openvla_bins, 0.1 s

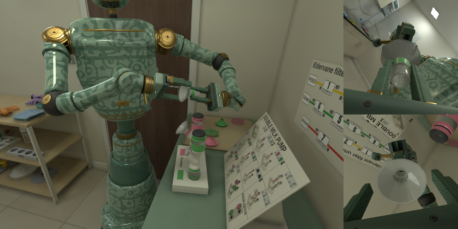R 40 -90 676, 93 12 34, -36 37 86, 100. L 86 -83 693, -93 -12 -34, -2 -93 38, 30. Base. Camera 1366, 0 -91 -40

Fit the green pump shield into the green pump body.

128 128 128 128 128 128 232 128 128 128 128 128 128 56 128 128 128
